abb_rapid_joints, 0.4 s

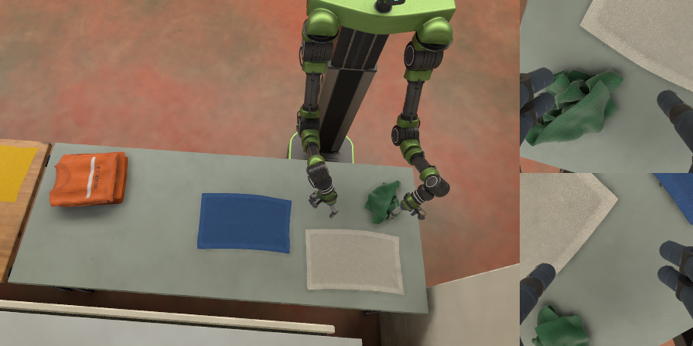R joints -5 22 99 26 -83 139, 643 -121 1034, 15 0 -99, -63 -77 -9, 89, tips 0 -54 145, 12 52 147, -12 52 146. L joints 9 26 94 40 -98 114, 641 239 1034, 14 0 -99, 37 -93 5, 89, tips 0 54 146, 12 -52 147, -12 -53 147. Torso joints 693. Base. Camera 1186 -385 2599, -40 -2 -91, -8 100 2
T_ROB_R: MoveAbsJ [-5.4,22.4,98.7,26.2,-83.1,138.8], vmax, fine, tool0;
T_ROB_R: g_MoveTo 89.0;
T_ROB_R: Set_thumb [0.0,-53.7,145.5];
T_ROB_R: Set_index [11.5,52.5,146.6];
T_ROB_R: Set_middle [-11.5,52.4,146.4];
T_ROB_L: MoveAbsJ [9.4,25.8,93.8,40.5,-98.4,113.5], vmax, fine, tool0;
T_ROB_L: g_MoveTo 89.0;
T_ROB_L: Set_thumb [0.0,53.7,145.8];
T_ROB_L: Set_index [11.5,-52.4,146.9];
T_ROB_L: Set_middle [-11.5,-52.6,146.7];
Set_torso [692.8];
Set_base [0.0,0.0,0.0];

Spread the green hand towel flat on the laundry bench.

T_ROB_R: MoveAbsJ [-5.5,22.0,99.8,26.2,-83.5,139.0], vmax, fine, tool0;
T_ROB_R: g_MoveTo 89.6;
T_ROB_R: Set_thumb [0.0,-54.0,145.5];
T_ROB_R: Set_index [11.5,52.9,146.6];
T_ROB_R: Set_middle [-11.5,52.8,146.4];
T_ROB_L: MoveAbsJ [9.4,25.3,94.9,40.6,-98.8,113.8], vmax, fine, tool0;
T_ROB_L: g_MoveTo 89.5;
T_ROB_L: Set_thumb [0.0,54.0,145.8];
T_ROB_L: Set_index [11.5,-52.8,146.9];
T_ROB_L: Set_middle [-11.5,-52.7,146.6];
Set_base [2.2,0.2,0.0];
